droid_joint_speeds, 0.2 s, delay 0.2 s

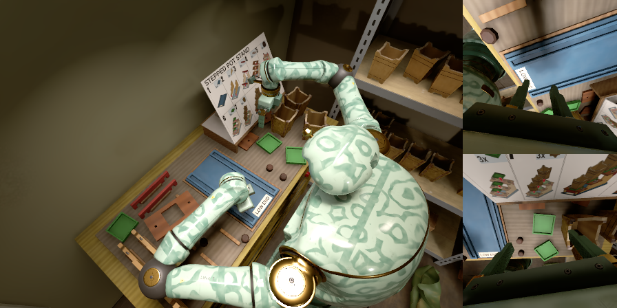R joints 112 54 -78 110 151 -134 -83, 476 -259 1012, -1 0 -100, 18 -98 -1, 110. L joints 98 39 -80 138 115 -93 5, 357 58 926, 4 -34 -94, 85 -48 21, 41. Torso joints 223. Base. Camera 148 371 1739, 37 -44 -82, -79 -61 -3

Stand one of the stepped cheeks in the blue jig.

[0.00, 0.00, 0.00, 0.00, 0.00, 0.00, 0.00, 0.00, 0.10, 0.61, 0.19, -0.13, 0.63, -0.49, -1.27, 0.62, 0.000, 0.000, 0.000, 0.00]
